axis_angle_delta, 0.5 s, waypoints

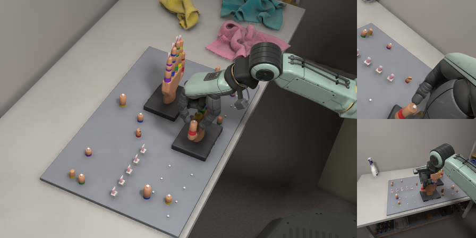R 530 38 134, 3 -1 -100, 97 -26 3, 9, tips 19 38 148, 21 78 150, 8 53 78, -14 51 70. Base. Camera 523 1121 1154, 3 -73 -69, -98 -14 10

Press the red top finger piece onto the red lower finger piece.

position: 3.9 -1.1 2.8; rotation: 0.02 0.07 1.00 7.2; gripper: 1.0; thumb: 0.1 -0.2 0.1; index: 0.0 -0.1 0.0; middle: 0.0 0.0 0.6; ring: 0.0 -0.2 0.9
base: 0.0 0.0 0.0
